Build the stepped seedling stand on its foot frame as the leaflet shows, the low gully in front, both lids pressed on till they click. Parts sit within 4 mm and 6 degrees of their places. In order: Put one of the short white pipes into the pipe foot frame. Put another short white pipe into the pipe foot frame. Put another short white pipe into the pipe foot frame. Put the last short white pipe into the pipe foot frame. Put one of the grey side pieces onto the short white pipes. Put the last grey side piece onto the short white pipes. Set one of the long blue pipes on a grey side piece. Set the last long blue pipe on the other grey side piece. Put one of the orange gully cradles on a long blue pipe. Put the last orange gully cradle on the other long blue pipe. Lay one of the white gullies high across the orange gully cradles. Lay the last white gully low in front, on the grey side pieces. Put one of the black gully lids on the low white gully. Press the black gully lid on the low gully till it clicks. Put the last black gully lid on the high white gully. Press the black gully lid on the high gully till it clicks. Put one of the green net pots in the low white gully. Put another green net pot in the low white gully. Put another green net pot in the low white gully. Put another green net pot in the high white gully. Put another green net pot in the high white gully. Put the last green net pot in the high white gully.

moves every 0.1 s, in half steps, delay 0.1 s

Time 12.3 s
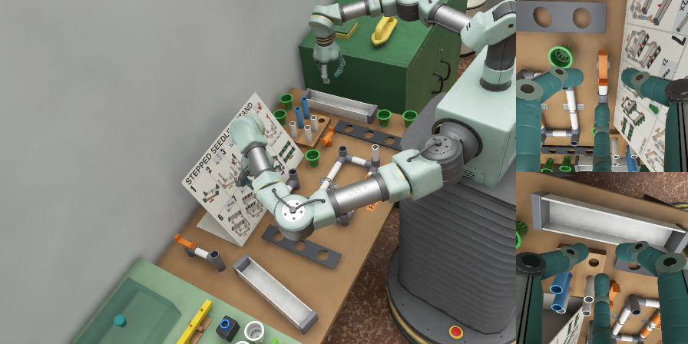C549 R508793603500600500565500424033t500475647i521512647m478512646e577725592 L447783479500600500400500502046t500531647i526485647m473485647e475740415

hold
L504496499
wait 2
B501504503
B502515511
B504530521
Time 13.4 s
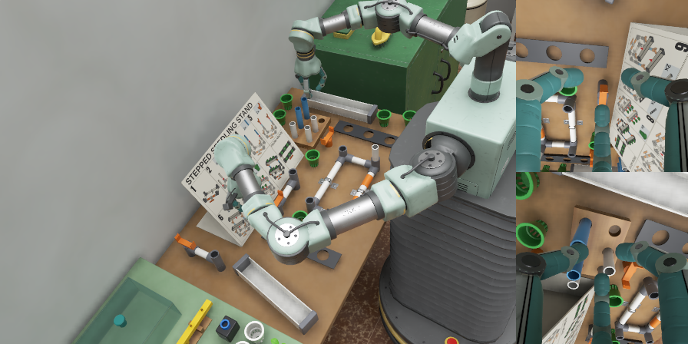C549 R486793584500600500571499429033t500475647i521512647m478512646e556725578 L435783455500600500400500494046t500531647i526485647m473485647e468740394

B504531523
B502515511
hold
hold
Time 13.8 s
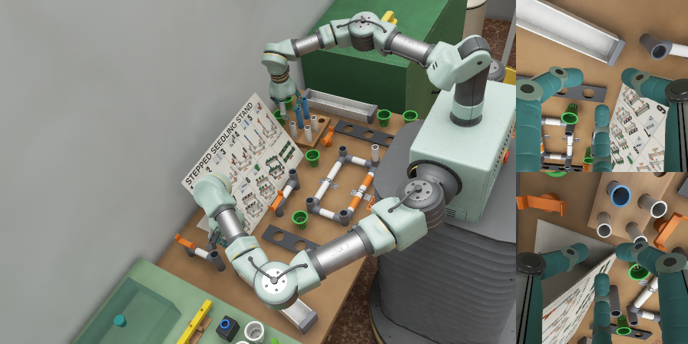C549 R467793564501600501576500434033t500475647i521512647m478512646e540725566 L426783432500600501401500487046t500531647i526485647m473485647e463739375

hold
hold
hold
hold
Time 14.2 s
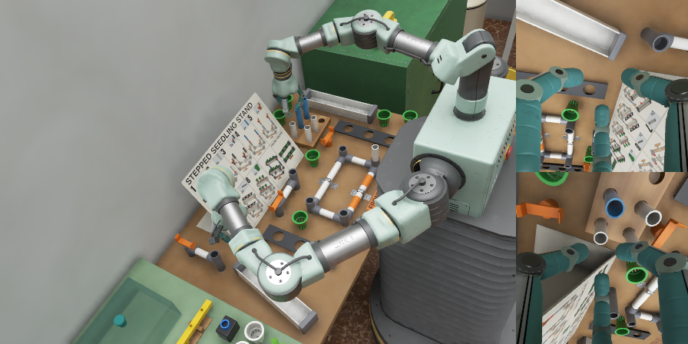C549 R469793567500600499575500434033t500475647i521512647m478512646e539725566 L428782435500600500401500487046t500531647i526485647m473485647e464740375

hold
hold
hold
hold
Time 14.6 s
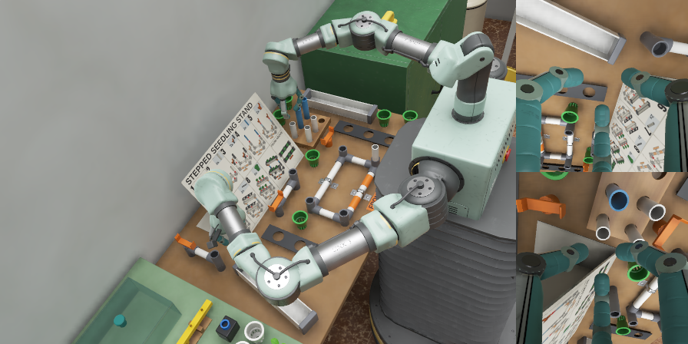C549 R468793566500600500575500434033t500475647i521512647m478512646e539725566 L427783434500600500401500487046t500531647i526485647m473485647e464740375

hold
hold
R504522500
R506548502
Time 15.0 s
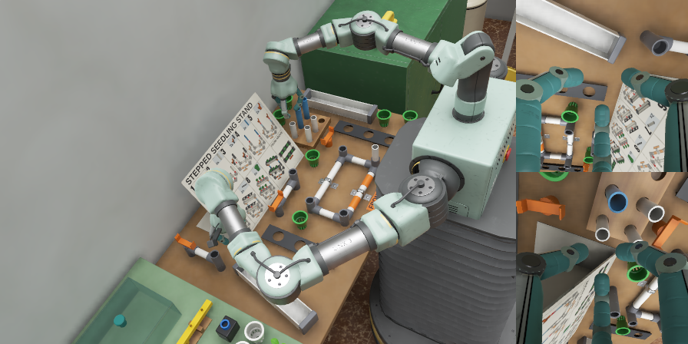C549 R469793566500600500575500434033t500475647i521512647m478512646e539725566 L427783434500600500401500487046t500531647i526485647m473485647e464740375

R506570504
R506576504
R504568502
R504558500
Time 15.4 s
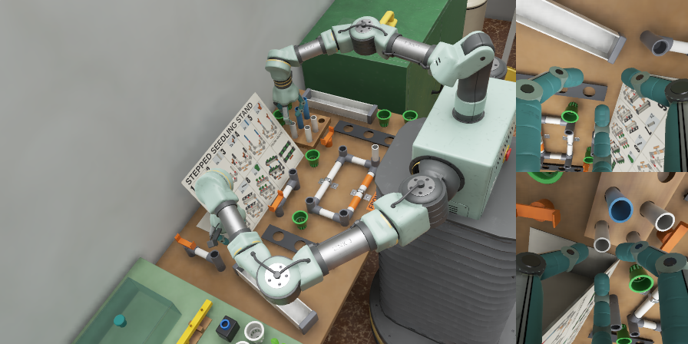C549 R469802566500600500575500434033t500475647i521512647m478512646e539731566 L427783434500600500401500487046t500531647i526485647m473485647e464740375

R504544500
R504534500
R504522500
hold
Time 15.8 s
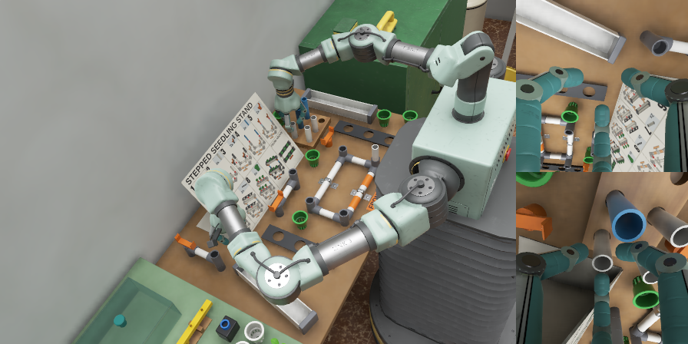C549 R469811566500600500575500434033t500475647i521512647m478512646e538737565 L427783434500600500401500487046t500531647i526485647m473485647e464740375

hold
hold
hold
Rt500505500i496497500m504498500
hold
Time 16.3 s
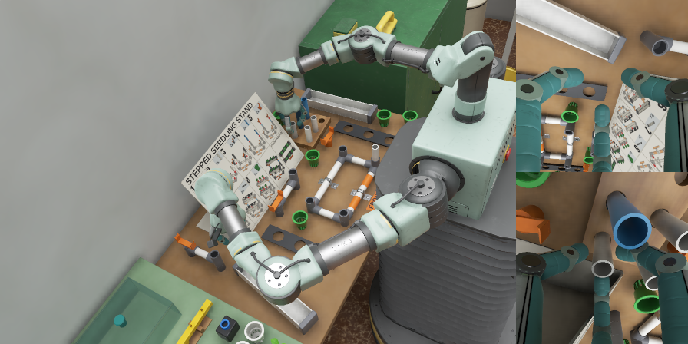C549 R469813566500600500575500434033t500475647i521512647m478512646e538738565 L427783434500600500401500487046t500531647i526485647m473485647e464740375

Rt500505500i495497500
Rt500505500i495497500m504498500
Rt500505500i495498500m504498500
Rt500505500i495498500
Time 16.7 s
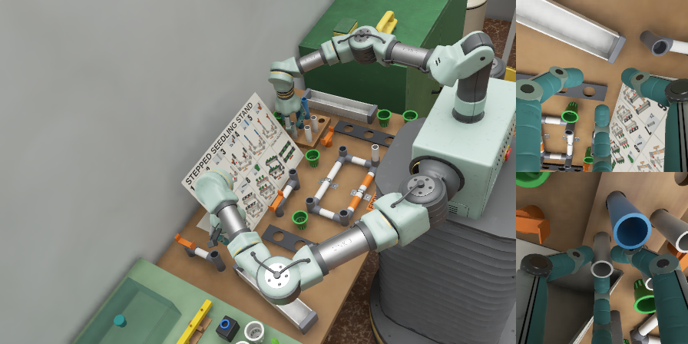C549 R469813566500600500575500434021t500482647i516509647m483510646e538738565 L427783434500600500401500487046t500531647i526485647m473485647e464740375

Rt500501500i499500500m504498500
Rt500505497i493496496m506496497
Rt500510495i487492492m512493493
Rt500513493i484490490m515491491
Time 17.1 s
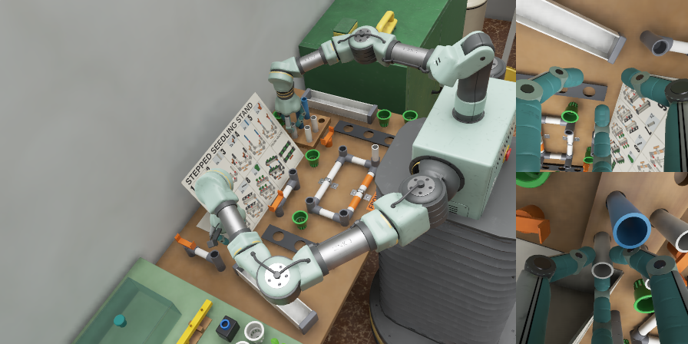C549 R469813566500600500575500434018t500484647i515508647m485509647e538738565 L427783434500600500401500487046t500531647i526485647m473485647e464740375

R504484500t500509496i487492493m512493494 L490504504500488500500
R504458498m511494494 L468516510500468500500
R504428492 L441534519500444500500
R505406482t500509496 L419548526500424500500e477524571
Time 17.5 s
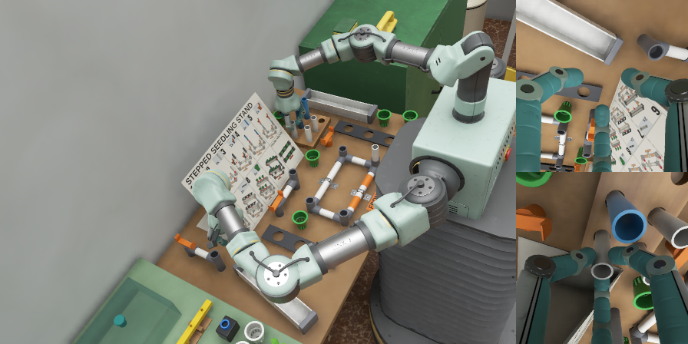C549 R469809566500600500575500434016t500484646i514508646m485509646e538737565 L424784435500600500402500478046t500531647i526485647m473485647e463740376

R508402460500502500500 L405562529500414500500e476530587
R511404431 L405568527498410500500e477522595
R513418403500504500500 L419570522498422502500e482526589
R516432381500504500500 L441568517498442502500e490526575
